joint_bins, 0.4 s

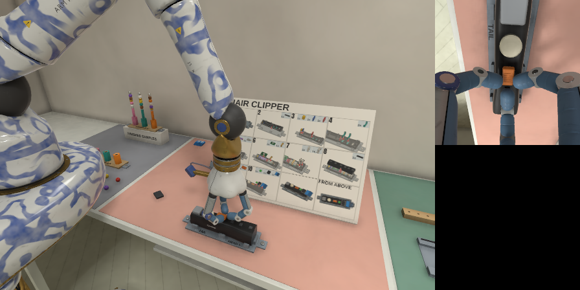R joints 47 47 -16 113 28 25 -59, 263 -361 49, -1 2 -100, 90 -43 -2, 12, tips 0 -15 133, 13 9 132, -10 6 130. Torso joints 579. Base. Camera -145 -545 467, 81 40 -44, 43 -90 -2

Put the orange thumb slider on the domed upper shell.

129 130 129 127 129 126 127 0 128 128 128 128 128 128 128 128 128 128 128 128 128
